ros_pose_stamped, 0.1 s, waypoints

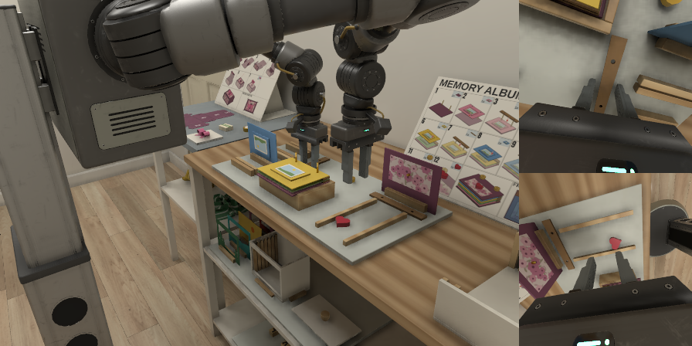R 479 -237 133, 0 0 -100, -100 0 0, 36. L 604 75 27, 0 0 -100, -6 100 0, 36. Base. Camera -115 -812 512, 47 78 -41, 84 -54 -5
right_pose: {position: {x: 0.4785, y: -0.2374, z: 0.1330}, orientation: {x: -0.705, y: 0.709, z: 0.000, w: 0.000}}
right_gripper: {position: 0.0363}
left_pose: {position: {x: 0.6037, y: 0.0752, z: 0.0267}, orientation: {x: -0.032, y: 0.999, z: -0.002, w: 0.002}}
left_gripper: {position: 0.0359}
base: {forward: 0.0000, left: 0.0000, turn_left: 0.000}

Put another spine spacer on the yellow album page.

right_pose: {position: {x: 0.4786, y: -0.2369, z: 0.1334}, orientation: {x: -0.700, y: 0.714, z: 0.000, w: 0.000}}
left_pose: {position: {x: 0.6034, y: 0.0755, z: 0.0259}, orientation: {x: -0.029, y: 1.000, z: 0.003, w: 0.001}}
base: {forward: -0.0002, left: 0.0001, turn_left: 0.000}
